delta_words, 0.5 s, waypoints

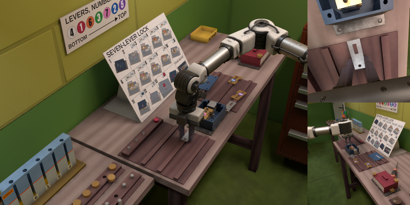R 83 870 987, 1 100 -1, 85 -1 -52, 25. Base. Camera 882, -2 59 81, 100 4 0

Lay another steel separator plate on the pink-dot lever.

R right 5 up 39 away 7 close 25
